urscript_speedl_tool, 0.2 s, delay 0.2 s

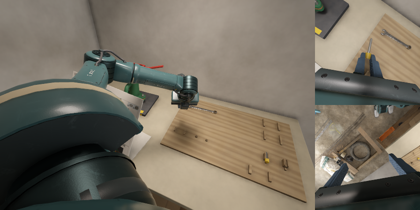R 489 189 -205, 0 100 0, -58 0 81, 110. L 118 482 567, 3 86 50, 100 0 -6, 14. Base. Head 54 40. Camera 618, 0 64 76, 100 0 0

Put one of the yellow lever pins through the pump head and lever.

speedl(in_tool([0.000, 0.000, 0.000, 0.00, 0.00, 0.00]), a=5) # right
rq_move(0) # right
speedl(in_tool([0.103, -0.235, -0.063, -0.13, -0.01, 0.21]), a=5) # left
rq_move(255) # left
set_base([0.000, 0.000, 0.00])
set_head([0.00, 0.00])
